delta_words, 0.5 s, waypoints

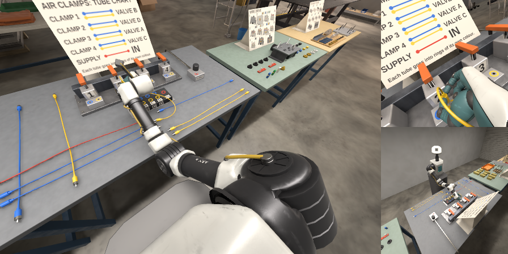R -324 425 554, -83 55 12, 14 0 99, 3, tips 17 34 106, 18 58 108, 6 45 62, -10 43 56, -22 42 50. Base. Camera 504, 5 82 58, 100 -6 0

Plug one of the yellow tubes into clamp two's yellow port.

R right 1 down 1 away 1 close 2t501509496i502490495m500499501r500500500l500500501 B500500500
